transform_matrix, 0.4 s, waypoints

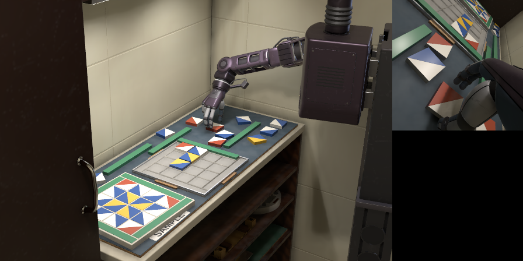R 471 -370 36, 0 1 -100, 28 96 1, 55, tips 12 5 104, 20 73 105, 5 73 105, -8 34 56, -18 33 50. Base. Camera -79 1511 933, 28 -86 -43, -95 -32 1
matrix: -0.961 0.276 0.005 0.471 0.276 0.961 0.011 -0.370 -0.001 0.012 -1.000 0.036; gripper: 0.055; thumb: 0.012 0.005 0.104; index: 0.020 0.073 0.105; middle: 0.005 0.073 0.105; ring: -0.008 0.034 0.056; little: -0.018 0.033 0.050
base: 0.000 0.000 0.000

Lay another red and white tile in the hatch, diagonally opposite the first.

matrix: -0.961 0.277 0.005 0.471 0.277 0.961 0.010 -0.369 -0.002 0.011 -1.000 0.022; middle: 0.005 0.074 0.105; little: -0.018 0.033 0.049
